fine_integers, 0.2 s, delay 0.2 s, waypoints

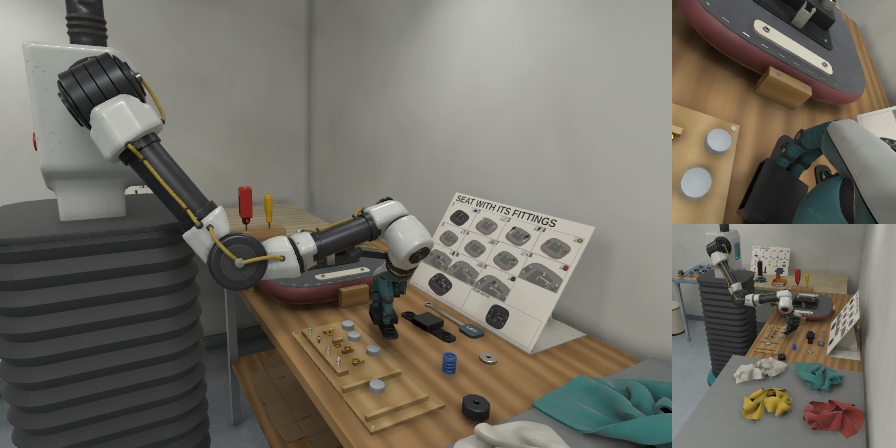R 515 -247 44, 0 0 -100, 33 94 0, 46, tips 15 16 124, 24 78 125, 6 78 125, -10 41 57, -21 41 52. Base. Camera 32 -966 473, 43 86 -26, 90 -44 2
51451,-24697,4416,-5224,-30950,31,4639,1530,1647,12449,2407,7779,12523,617,7794,12547,-1022,4117,5672,-2148,4074,5161,0,0,0

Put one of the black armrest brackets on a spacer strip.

50510,-26099,5037,-7759,-30408,25,3144,1667,3901,11950,2307,6622,12325,591,6638,12239,-995,4254,5612,-2117,4105,5133,-17,-10,-10
